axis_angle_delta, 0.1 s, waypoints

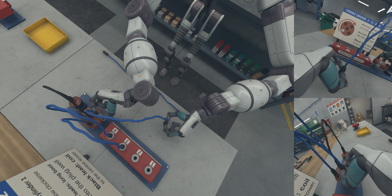R 1010 14 130, 80 -5 -60, -9 -99 -4, 2, tips 24 41 134, 27 73 135, 9 56 78. L 826 275 67, 34 -73 -60, -90 -44 3, 6, tips 24 -39 133, 27 -75 135, 9 -56 78. Base. Camera 994 231 719, -31 -16 -94, -64 77 8

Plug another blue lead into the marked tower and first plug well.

right position: -0.1 -0.1 -0.6; rotation: -0.92 -0.31 0.22 0.6; gripper: 0.0; thumb: 0.1 0.5 -0.2; index: 0.1 -0.6 -0.3; middle: 0.0 0.0 0.0
left position: 0.0 -0.1 0.1; gripper: 0.0; thumb: 0.1 -0.5 -0.1; index: 0.1 0.6 -0.3; middle: 0.0 0.0 0.0
base: 0.0 0.1 0.0
